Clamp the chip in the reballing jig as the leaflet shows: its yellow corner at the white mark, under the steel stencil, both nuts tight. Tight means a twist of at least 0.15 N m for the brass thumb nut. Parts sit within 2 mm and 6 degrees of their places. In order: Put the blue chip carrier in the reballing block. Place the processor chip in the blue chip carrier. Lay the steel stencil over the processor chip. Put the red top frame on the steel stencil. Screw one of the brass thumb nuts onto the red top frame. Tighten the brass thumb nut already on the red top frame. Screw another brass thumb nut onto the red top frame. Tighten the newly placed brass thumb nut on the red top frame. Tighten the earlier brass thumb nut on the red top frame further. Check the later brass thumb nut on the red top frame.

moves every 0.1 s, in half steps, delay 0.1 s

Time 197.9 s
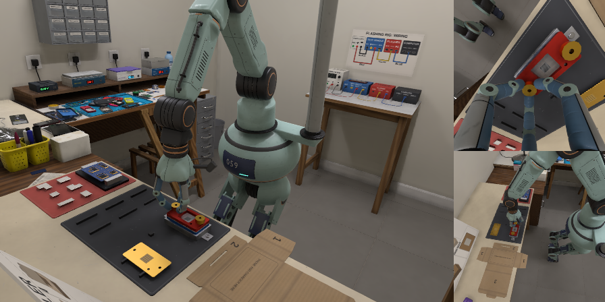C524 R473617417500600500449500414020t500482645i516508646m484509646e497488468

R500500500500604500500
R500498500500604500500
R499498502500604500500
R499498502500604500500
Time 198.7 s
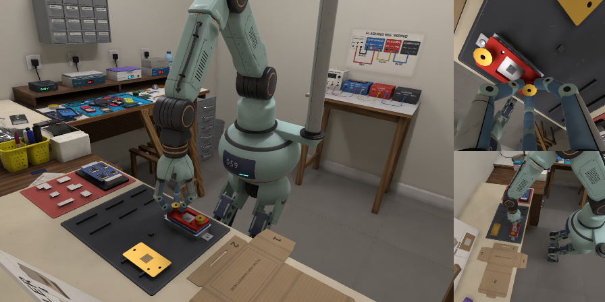C524 R472617417500600500414500551020t500482646i516508646m484508646e497488468

R500500500500604500500
R500500500500604500500
R500498500500606500500
R500500500500590500500
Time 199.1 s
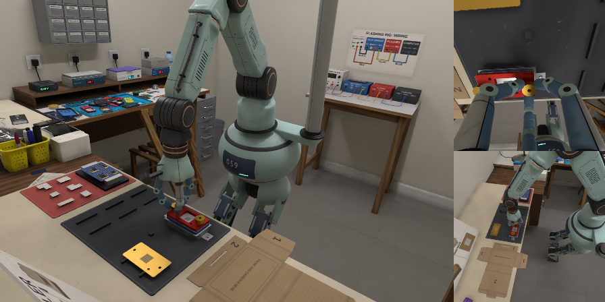C524 R472617417500600500474500597020t500482646i516508646m484508646e497488468

R500500500500562500500
R500500500500534500500
R500500500500514500500t500504498i496498498m505495497
hold
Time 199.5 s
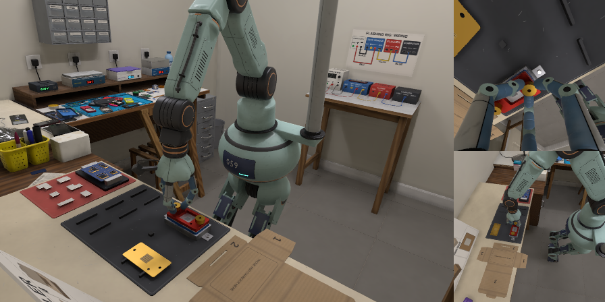C524 R472617417500600500524500597020t500482646i516508646m484508646e497488468

hold
Rt500504499i496498499m504497498
Rt500501500i499499500m501499500
Rt500499500i501501500m499501500
Rt500497500i503502500m497501500
Rt500495500i504503500m496502500
Rt500494500i505503500m494504500
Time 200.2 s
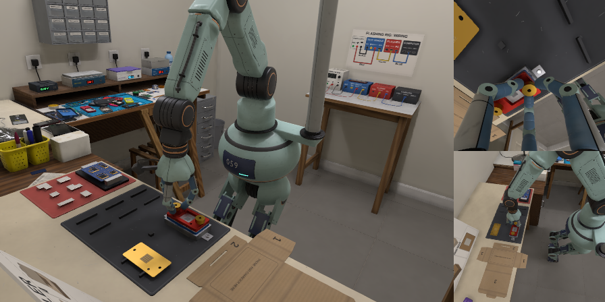C524 R472617417500600500525500597024t500480646i517509646m482509647e497488468

Rm496503500
Ri503502500
R500500500500498500500t500499501
R500498500500484500500m500501500
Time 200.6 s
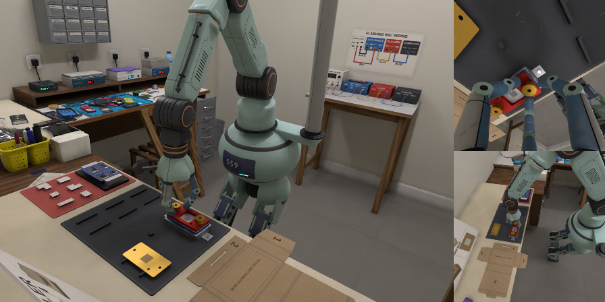C524 R472617417500600500525500597035t500474646i522512646m477512647e497488468

R500498500500466500500
R500498500500436500500
R500500500500410500500
R500500500500400500500
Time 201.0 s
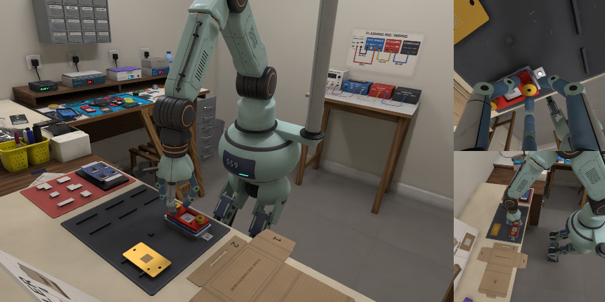C524 R472617417500600500498500600037t500474647i523513646m477513647e497488468

R500500500500398500500
R500500500500396500500
R500500500500396500500
R500500500500398500500
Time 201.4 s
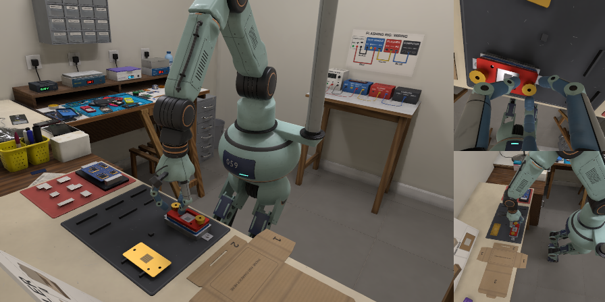C524 R472617417500600500428500570037t500474647i523513646m477513647e497488468

R500500500500396500500
R500500500500396500500
R500500500500396500500
R500500500500398500500
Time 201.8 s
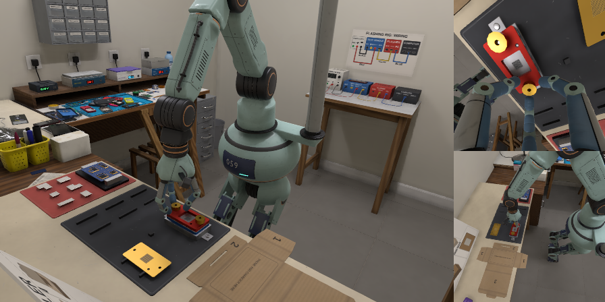C524 R472617417500600500400500499037t500474647i523513646m477513647e497488468

R500500500500396500500
R500500500501398498500
R500500500501396498500
R500500500500396500500
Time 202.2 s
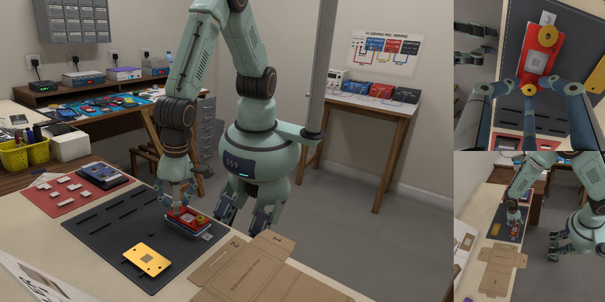C524 R473617417500600500429500429037t500474647i523513646m477513647e497488468

R500498500500396500500
R500498500500396500500
R500500500500396500500
R500502500500398500500
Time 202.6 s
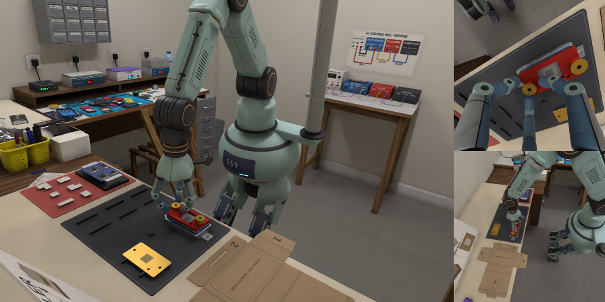C524 R473617417500600500501500400037t500474647i523513646m477513647e497488468

R500502500500398500500
R500500500500396500500
R500500500500398500500
R500500500500398500500
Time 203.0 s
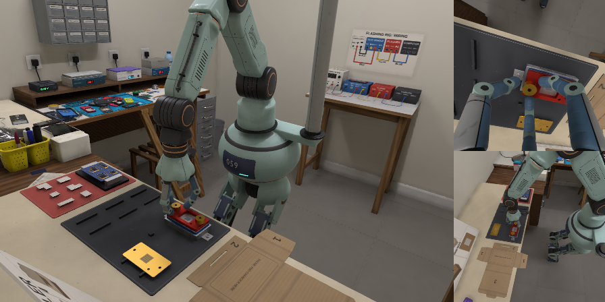C524 R473617417500600500571500429037t500474647i523513646m477513647e497488468

R500500500500396500500
R500500500500396500500
R500500500500396500500
R500500500500396500500
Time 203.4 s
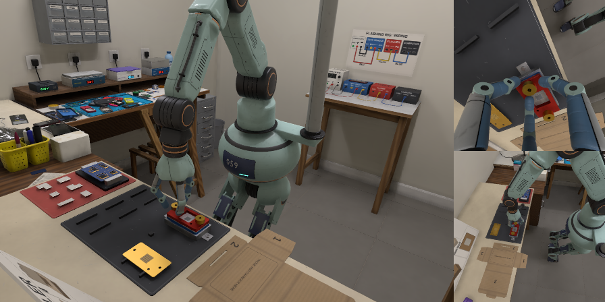C524 R473617417500600500600500500037t500474647i523513646m477513647e497488468

R500500500500402500500
R500500500500426500500
R500500500499452502500
R500500500499476502500
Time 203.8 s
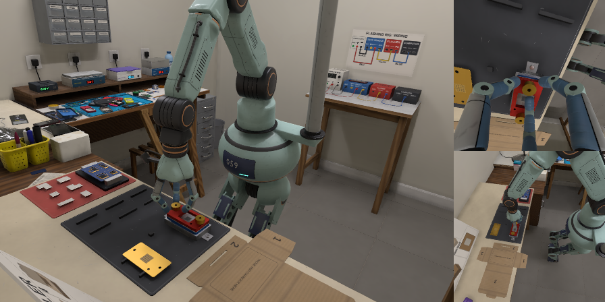C524 R472617417500600501577500564037t500474647i523513646m477513647e497488468

hold
hold
Rt500507500i496498501m505497500
Rt500513500i491495501m510494500
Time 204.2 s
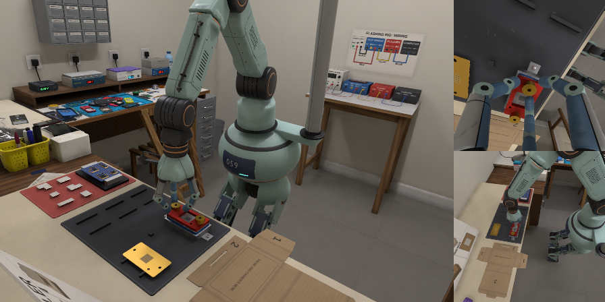C524 R472617417499600500570500572037t500474647i523513646m477513647e497488468

Rt500513499i490494500m510494500
Rt500506500m505497500
Rt500503499i498499499m502498499
Rt500511495i489494494m512492493
Rt500519490i479488487m522487486
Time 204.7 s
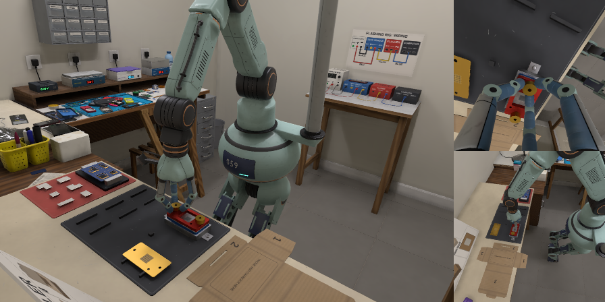C524 R472617417499600500570501571021t500483648i516509647m484510648e497488468

Rt500524485i473485481m528484480
R500500500501502498500t500524486i474485482m527484481
R500500500501516498500t500523487
R502500501500534500500
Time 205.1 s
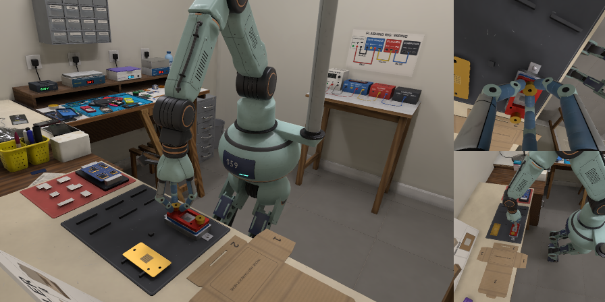C524 R472617417500600500572500570018t500484647i515509646m485509646e497488468

R502500501500556500500
R501500503500576500500
R501500503500586500500
R502500501500588500500
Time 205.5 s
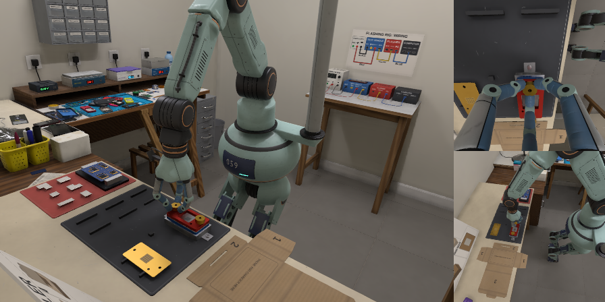C524 R472617417500600500595500530018t500484647i515508646m485509646e497488468

R502500501500586500500
R502500501500588500500
R502500501500588500500
R502500501500588500500i474486482m525483481
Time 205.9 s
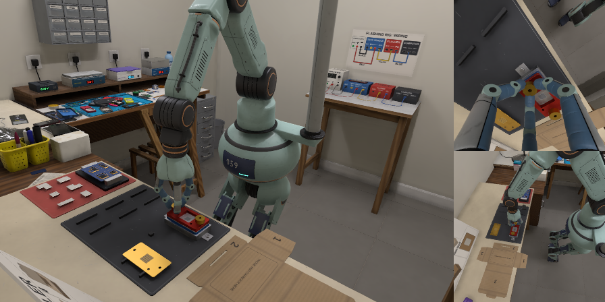C524 R472617418500600500594500466018t500484647i515508646m485509646e497488468

R500500500500586500500
R500500500500582500500
R500500500500566500500
R501500498500546500500
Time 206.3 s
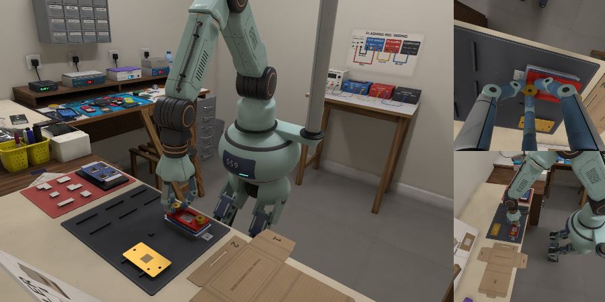C524 R472617418500600500556500417018t500484647i515509646m485509646e497488468

R501500498500522500500
hold
hold
R500500500500520500500
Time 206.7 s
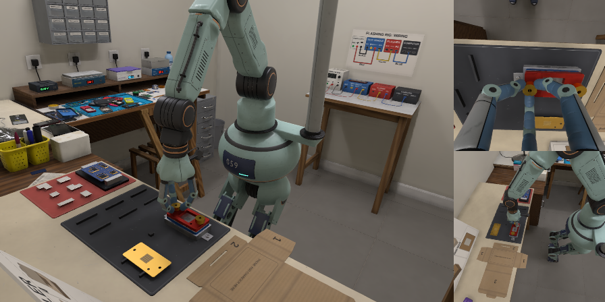C524 R473617418500600500544500410018t500484647i515509646m485509646e497488468

R500498500500540500500
R500500500498546499500
R500500500498546499500
R500498500500546500500i476486484m524485484
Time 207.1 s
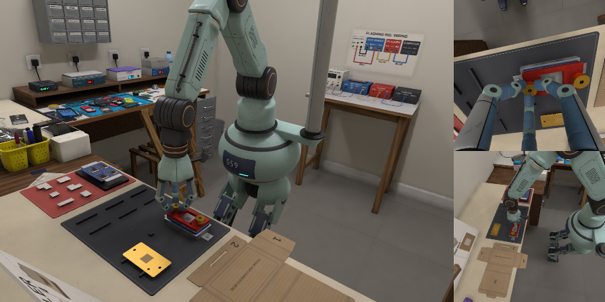C524 R473617418500600500517500401014t500486646i513508646m486508645e497488468

R500498500500546500500
R500498500500546500500
R500498500500542500500
R500500500500526500500t500518490i478488486m521486486
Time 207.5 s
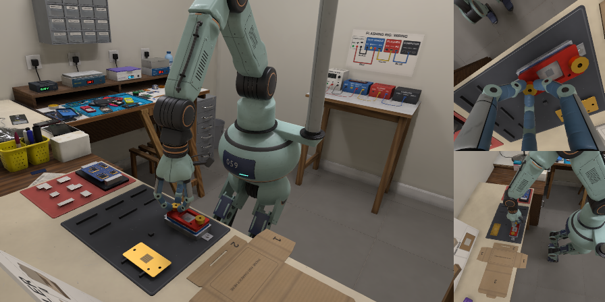C524 R473617418500600500482500402014t500486646i514508646m487508646e497488468

Rt500514493i483491490m517488490
hold
Rm517488489
R500500500500502500500
R499500502500520500500
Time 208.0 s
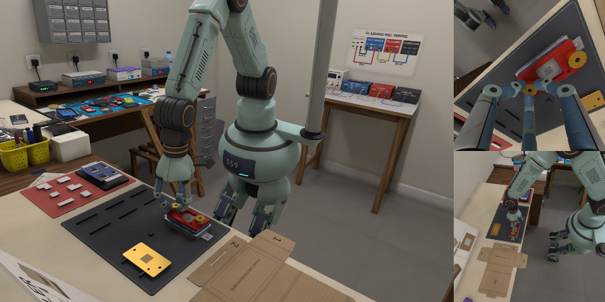C524 R473617418500600500475500403015t500486646i514508646m486508646e497488468

R497500501500538500500
R498500499500544500500
R500500500500546500500t500517491i480489488m519487488
R500500500500546500500t500519489i477488485m521486485
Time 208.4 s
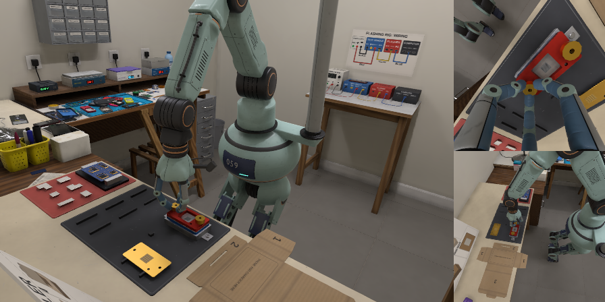C524 R473617418500600500454500411015t500486646i514507646m487508646e497488468

R498500499500546500500t500515493i482491490m516488490
R498498499500546500500
R498498499500544500500t500516492i480491489m517487489
R497500501500526500500t500516492i481492490m516488490
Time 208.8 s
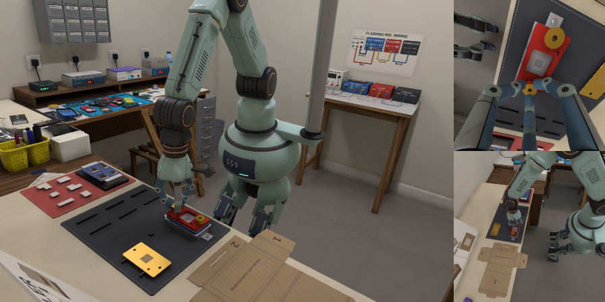C524 R473617418500600500426500432015t500485647i515507646m487508646e497488468

Rt500517491i480492489m517487489
R500500500500502500500t500519489i477491486m518486487
Rt500521488i474489484m521484485
Ri473489483m522483484
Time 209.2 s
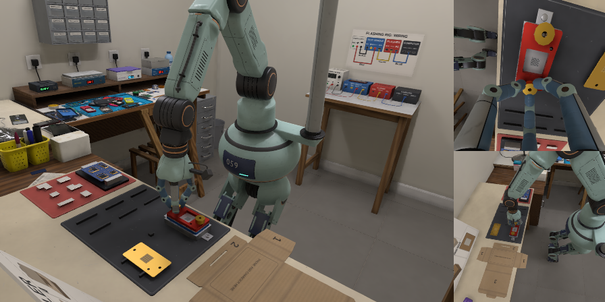C524 R473617418500600500419501442015t500485647i515507646m487508646e497488468

R498498499499502502500t500521488
R498498499499510502500
R498500499500520500500
R498500499500524500500
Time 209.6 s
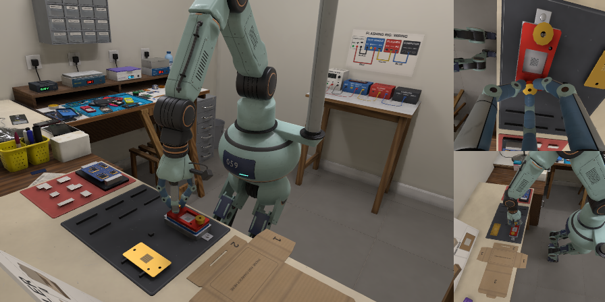C524 R473617418500600500417500444014t500486646i515507646m487508646e497488468

R497500501500526500500
R497500501500526500500
R497500501500526500500
R498498499500526500500
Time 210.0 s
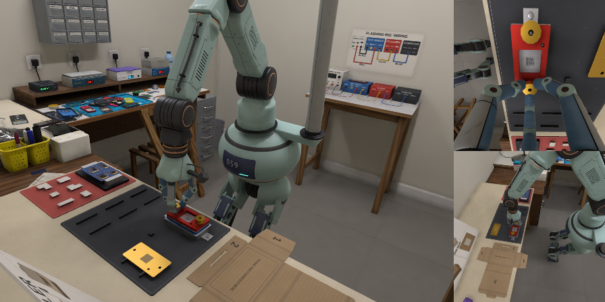C524 R473617418500600500408500461014t500486646i515507646m488508646e497488468

R498498499500524500500
R498498499500516500500i473490483m521482484
hold
hold
